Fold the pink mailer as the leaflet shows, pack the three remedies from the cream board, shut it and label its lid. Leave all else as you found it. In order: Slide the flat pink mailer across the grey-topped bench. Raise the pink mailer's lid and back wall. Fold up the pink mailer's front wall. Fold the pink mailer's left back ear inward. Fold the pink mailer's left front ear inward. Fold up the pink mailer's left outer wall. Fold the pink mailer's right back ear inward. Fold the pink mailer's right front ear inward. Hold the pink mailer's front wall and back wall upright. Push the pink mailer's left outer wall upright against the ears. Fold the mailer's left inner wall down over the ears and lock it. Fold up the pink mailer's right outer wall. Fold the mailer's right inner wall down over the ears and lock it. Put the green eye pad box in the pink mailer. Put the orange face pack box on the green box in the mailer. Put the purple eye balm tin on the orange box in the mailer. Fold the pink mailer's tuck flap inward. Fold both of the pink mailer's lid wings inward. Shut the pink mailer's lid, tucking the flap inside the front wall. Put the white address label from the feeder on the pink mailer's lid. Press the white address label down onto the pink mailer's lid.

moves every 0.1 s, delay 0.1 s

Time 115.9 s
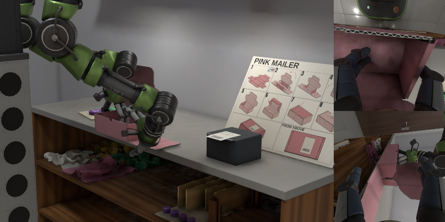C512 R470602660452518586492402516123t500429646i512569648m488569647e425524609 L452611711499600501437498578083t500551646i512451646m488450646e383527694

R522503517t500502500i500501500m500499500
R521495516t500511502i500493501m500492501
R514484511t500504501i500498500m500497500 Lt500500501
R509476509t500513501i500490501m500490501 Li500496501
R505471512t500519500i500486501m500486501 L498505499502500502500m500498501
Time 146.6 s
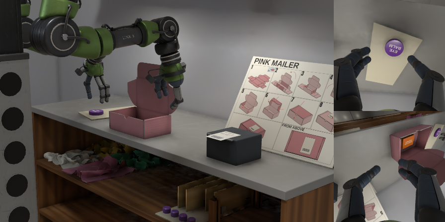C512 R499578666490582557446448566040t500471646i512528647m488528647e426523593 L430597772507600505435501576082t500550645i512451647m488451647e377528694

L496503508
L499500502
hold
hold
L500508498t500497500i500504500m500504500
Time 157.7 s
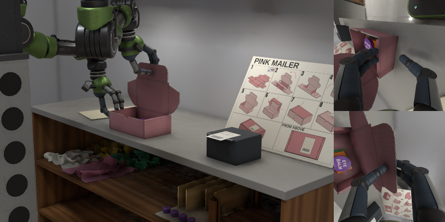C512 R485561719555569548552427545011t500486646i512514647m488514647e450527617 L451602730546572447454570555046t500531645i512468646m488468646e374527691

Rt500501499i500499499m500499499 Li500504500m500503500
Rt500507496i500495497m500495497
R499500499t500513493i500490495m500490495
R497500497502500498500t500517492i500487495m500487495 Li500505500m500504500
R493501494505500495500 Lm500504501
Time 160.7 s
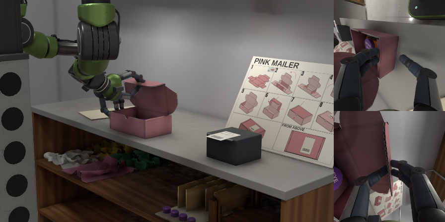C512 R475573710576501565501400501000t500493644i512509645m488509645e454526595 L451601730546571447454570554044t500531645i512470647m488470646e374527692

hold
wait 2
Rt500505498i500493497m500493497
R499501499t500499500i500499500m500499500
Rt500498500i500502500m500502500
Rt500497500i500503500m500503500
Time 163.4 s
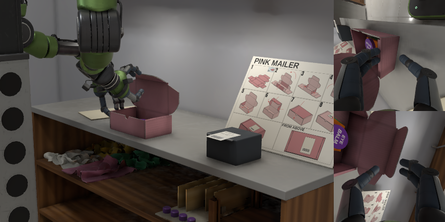C512 R475569694544511589469409527044t500469645i512531646m488530647e455518569 L451601730546572447453570554041t500531645i512473646m488473647e374527691

R517492481483475481500 L497470507508508497500i500496501m500497500
R516493483485477483500 L496470509510511495500i500495501m500496500
R517494487485478484500 L497473510511513494500i500495501
R519495491485479484500 L497476512513515493500i500497500
R520496494485479483500 L497478513514516493500m500499500
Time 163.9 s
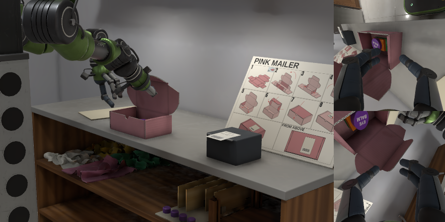C512 R482567686515527595437428531045t500469645i512531646m488530646e429512564 L450590732543575450463565566042t500531645i512472647m488471647e371527689

R522497497483477482500 L496478514516518492500
R526499500480473480500 L496475516519521491500
R530499503477469478500 L498472518522525489500
R534500505475465476500 L502471518525527488500
R535500506473463474500 L508472517526529487500
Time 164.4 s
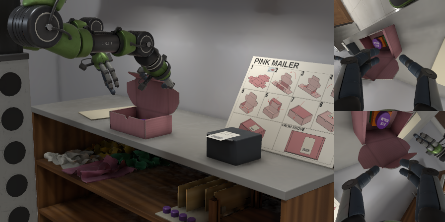C512 R491567686494549587414454520045t500469645i512531646m488530646e419517580 L449580738540581457490550586044t500531645i512470647m488470647e368527685

R537501507473462473500 L515473515526529487500
R535501507473464474500 L520476513526528488500
R530500506477469478500 L520480510522524489500
R522499505482476483500 L517485508517519491500
R513499502489486489500 L510491504510511494500
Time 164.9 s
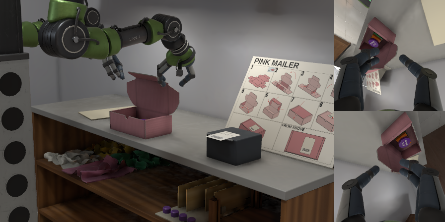C512 R504568688480580556402487483045t500469645i512531646m488530646e433525597 L455570745540587471532516593044t500531645i512470647m488470647e366526683

hold
R501499499498498498500
L499499499
hold
Rt500501500 Lt500499500i500501500m500501500
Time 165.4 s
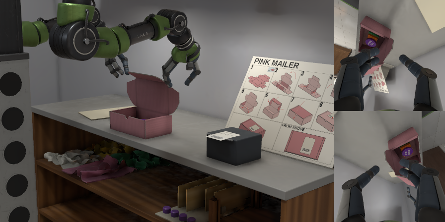C512 R508568688481587545404494472045t500469645i512531646m488530646e438526600 L458568746542587475542506591044t500531645i512470647m488470647e366526683

R500506504500499500500t500505500i500496500m500495500 L504506498t500495500i500505500m500505500
R500516510 L509515495
R498525514500498500500t500505500i500496500 L514524492500500501500t500495500i500505500m500505500
R496530516t500505500i500496500m500495500 L515529491t500495500i500505500m500505500
R494529515t500505500i500496500m500496500 L514529491t500495500i500505500m500505500
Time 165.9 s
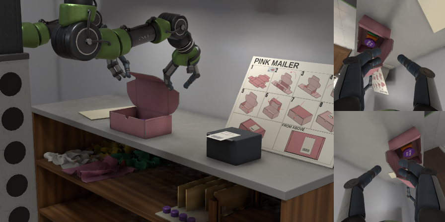C512 R508572691481587545405494471036t500474645i512527646m488526646e439526601 L460571745542587475542506591035t500526645i512475646m488475647e367526684

R494525513500500500500t500505500i500496500m500496500 L511526492t500495500i500505500m500505500
R495517509t500505500i500496500m500496500 L508518494t500495500i500505500m500505500
R496510504t500505500i500496500m500496500 Lt500495500i500505500m500505500
Rt500505500i500496500m500496500 Lt500495500i500505500m500505500
Rt500505500i500496500m500496500 Lt500495500i500505500m500505500
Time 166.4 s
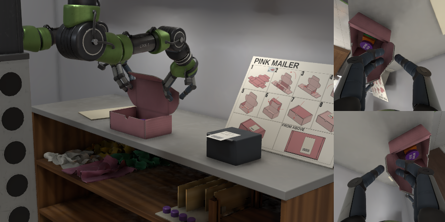C512 R506581696480587544405493470023t500481645i512522646m488520646e442527602 L465581743541588475542507591020t500519645i512482646m488482647e367527686

Rt500505500i500496500m500496500 Lt500495500i500505500m500505500
Rt500505500i500496500m500496500 Lt500495500i500505500m500505500
Rt500505500i500496500m500496500 Lt500495500i500505500m500505500
Rt500505500i500496500m500496500 Lt500495500i500505500m500500499
Rt500505500i500496500m500496500 Lt500499500i500505500m500500499
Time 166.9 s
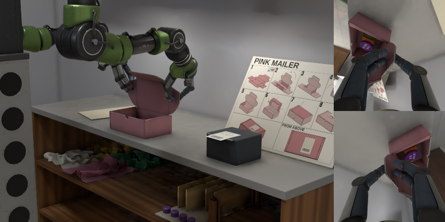C512 R506582696480587544405494470011t500488645i512516646m488515646e442527602 L465581742541588475542507591007t500512645i512489647m488487647e367527686

Rt500500499i500496500m500501500 Lt500501500i500505500
Rt500499500i500496501 Lt500498500i500501500m500502500
Ri500496501 Lt500491497i500504498m500507498
R498499499500503500500i500495500 L498500498500497499500t500485493i500508495m500511496
R496499497501507501500i500494500 L496500496499493499500t500483491i500511494m500514494
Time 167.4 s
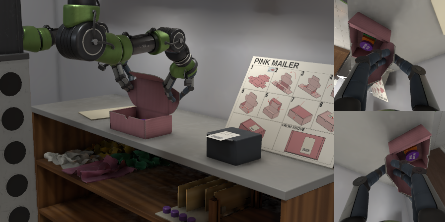C512 R506581696480587544405494470007t500489646i512511647m488515647e442527602 L465581743541588475542507591003t500510646i512494646m488487647e367527686

R492500495502513502500t500504498i500497498m500497499 L494500493498486498500t500486492m500515494
R489500492503519503500t500511496i500494497m500492498 L492500490497481497500t500486493
R486501491503523504500t500516492i500490494m500488495 L490501487496477497500
R485501491504525505500t500514494i500492496m500489496 L490501486495475496500
R484501494506525506500t500513493i500492496m500488495 L491502485494474495500
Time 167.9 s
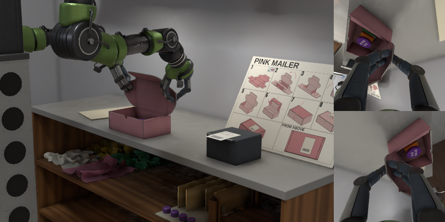C512 R503582694486586550401491488000t500492645i512505645m488513646e439526598 L463581740547586480525509597000t500507644i512495645m488488646e362526683

R484502496507525506500t500514493i500491496m500487495 L493502484492475494500
R483503497508524508500 L495503484491476493500
R483503499510524508500m500488495 L497504483490476491500
R483504501511523509500 L499504483490477490500
R483504503513522509500 L500505482490478489500
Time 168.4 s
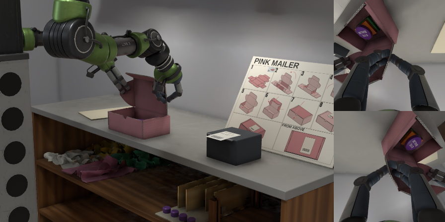C512 R498582692498580560404482521000t500493644i512505645m488512646e436524590 L460582735559580490492518598000t500507644i512495645m488490646e354524681

R483504504514521509500t500513494i500489495m500491496 L502504483490479488500
R484504505515520508500 L503505483490479486500t500487494i500513494m500510495
R485506504516517504500 L502506485494483484500
R486509501517512497500t500512494i500486493 L498510486501488482500
R487512497518507490500 L495512487508494481500i500516492
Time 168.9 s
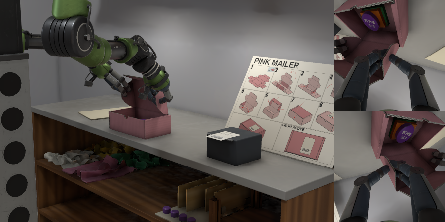C512 R492584693510568573416466543000t500493644i512507646m488510645e437522583 L461584729573568501468534588000t500507644i512492646m488491646e347522682

R488514494518502485500 L493515488513498480500
R488516493519500482500 L492517489516500480500
R489518494518499481500 L493519489517501480500
R490519495518498480500 L494520490518502480500
R491519496518498480500t500511495i500484492m500493497 L495520491518502479500
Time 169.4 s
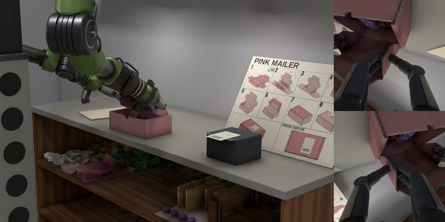C512 R488589691526545585413472541000t500493643i512507646m488510645e442520576 L458588725588545515470527591000t500506643i512492646m488491646e339519687

R493517498517498482500 L497518493516502481500t500489495i500517492
R494514499515498485500 L499515494513502484500
R495509500510499489500 L500510495509502489500
R496505501506499494500
L501503497503501497500
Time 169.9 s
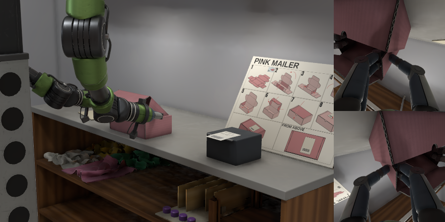C512 R486595690533519593408486536000t500493643i512508646m488510645e448523581 L456594723596519521476515596000t500507644i512492647m488491646e344522693

hold
Ri500483491
L501501499
Lt500489496i500518491
Rt500508497i500487494m500496498
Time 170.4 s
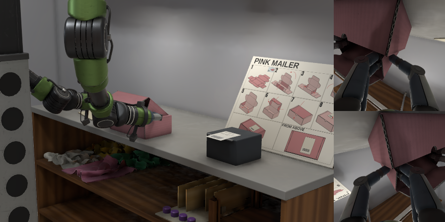C512 R485595689533516593407486535000t500493643i512508646m488510645e448523583 L456595723597516521477513596000t500507644i512492647m488491646e346522694

Rt500502499i500496498m500499499
R499499501t500499500i500501500m500501500
Rt500498500i500502500m500502500
Rt500497500i500503500m500504500
R500500501t500496500i500505499m500505500
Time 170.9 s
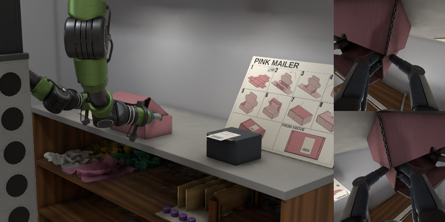C512 R485595690533516593407487535003t500490644i512510647m488511645e449523582 L456595723597516521477513597000t500507644i512492647m488491646e346522694

Rt500487501i500513500m500512501
Rt500484501i500512500m500509501
Rt500485501m500507501
Rt500490501
Rt500499501i500501500
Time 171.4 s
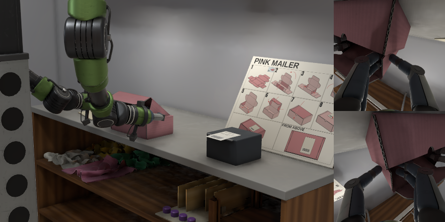C512 R485595690532516593407487535032t500473645i512522647m488522646e448523583 L457595723597516521477513597000t500507644i512493646m488490646e346522694

R500500499t500503500
R498500495t500505500m500501500 Li500518490
R489498485
R483493473496500499500
R485483458485501496500
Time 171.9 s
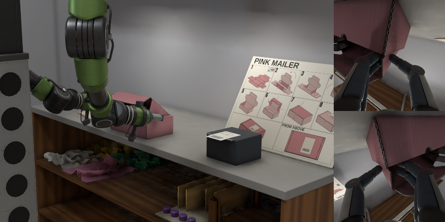C512 R484595688533516593407487535030t500476646i512523647m488523646e449523582 L457595723597516520477513597000t500507644i512493646m488490646e346522694

R493472450472501493500
R500464458460499491500
R502459475454495492500
R499457501454490494500
R496457521455485497500
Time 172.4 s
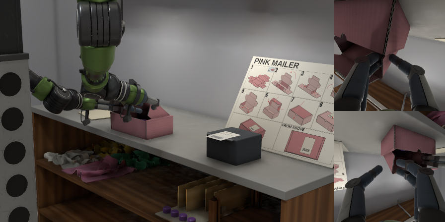C512 R482584672534552578407511534030t500476646i512523647m488523646e458514563 L457595723597516521477513597000t500507644i512493646m488490646e346522694

R492458535456481498500
R491460541456479499500 Lt500490496i500519489
R488468543458474501500
R485479544461468504500
R483489543464463507500
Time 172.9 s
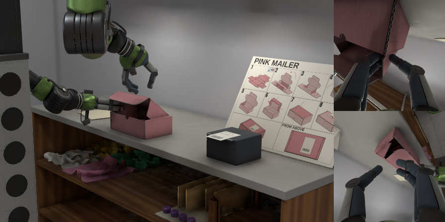C512 R478570685518589541402521497030t500476646i512523647m488523646e450520573 L457595723597516520477513597000t500507644i512493646m488490646e346522694

R481497543467459509500
R481501541470460509500
R482502538473462509500
R487506529480472507500
R493512517488483505500
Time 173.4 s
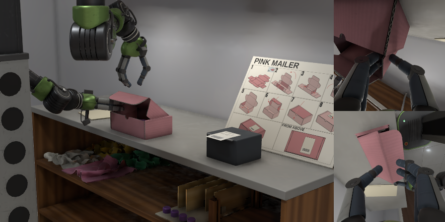C512 R470570701495600501418497443030t500476646i512523647m488523646e449527603 L457595723597516520477513597000t500507644i512493646m488490646e346522694

R497517507
R500520501
R500519499
R501517499
R500511499
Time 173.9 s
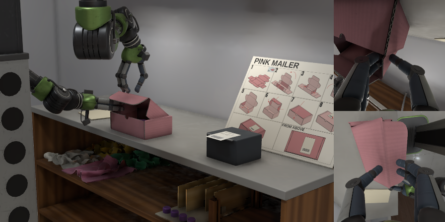C512 R468576704492599493424489436030t500476646i512523647m488523646e450528611 L457595723597516520477513597000t500507644i512493646m488490646e346522694

R500506499
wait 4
Lt500492497i500518490m500510496
Lt500496499i500508496m500504498
L499500499t500501500i500499500m500499500
Lt500502500i500498500m500498500
Lt500503500i500498500m500497500
Lt500504500i500497500m500497500
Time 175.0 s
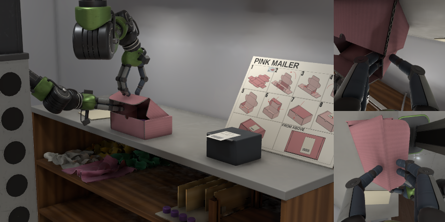C512 R468579704492599493424490436030t500476646i512523647m488523646e450528611 L456595723597516520477513597001t500508644i512491647m488488646e346522694

Lt500508501i500493500m500494500
Lm500496500
Lt500506501
hold
hold
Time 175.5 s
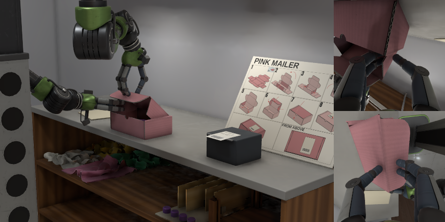C512 R469578704492599493424490436030t500476646i512523647m488523646e450528611 L456595723597516520478513597016t500516645i512484647m488483646e346522694

L499500499
L498499499
L489498494
L478496487500499501500
L465492492498495509500
L457487507495488520500
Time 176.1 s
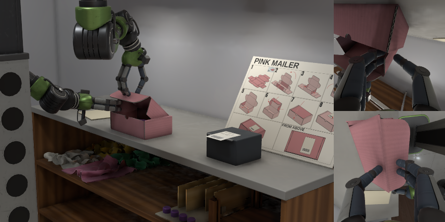C512 R469578704492599493424490436030t500476646i512523647m488523646e450528611 L453594721596517521477513596017t500518645i512483647m488483646e344521696

L463486522491486529500
L477488530488487533500
R500500499 L493490534486489532500
L509493536484493531500
L524497540482497530500
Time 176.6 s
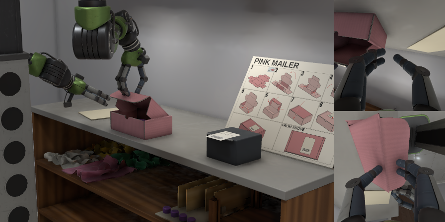C512 R468578704492599493424490436030t500476646i512523647m488523646e450528611 L441591731577555531456512589017t500518645i512483647m488483646e331516691

L535501542478501530500
L545505544473506530500
L551508541467511529500
L552510530462519524500
L550511518460524517500
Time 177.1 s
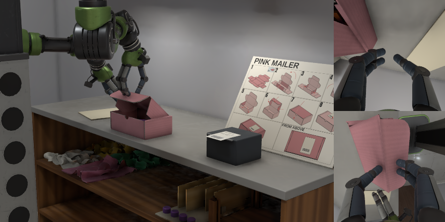C512 R469578704492599494424490436030t500476646i512523647m488523646e450528611 L456594747548588503452523585017t500518645i512483647m488483646e360526685

L546512508459527510500
L544513503461527506500
L544513490465523504500
L548515475472519503500
L544514463481513502500
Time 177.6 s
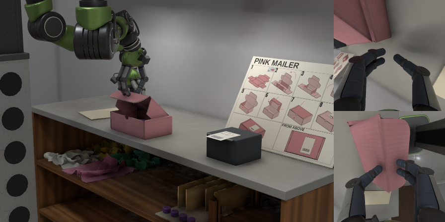C512 R469579704492599493424490436030t500476646i512523647m488523646e450528611 L475600748526578444475562575018t500518645i512483647m488483646e397524711

L536512460
L522508469
L511504481
hold
hold
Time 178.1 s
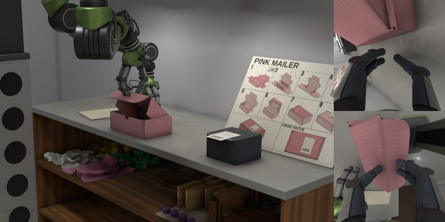C512 R469579704492599494424490436031t500476646i512523647m488523646e450528611 L487604735520571432481570568018t500518645i512483647m488483646e412517718

hold
Rt500499500i500501500m500502500 L501501496t500499500i500502500m500501500
Rt500494500i500505500m500505500 L503501491500501500500t500495500i500505500m500504500
Ri500506499 L505502485i500505500
R499500499500500499500i500505500 L507502481500502500500t500495500i500505500m500504500
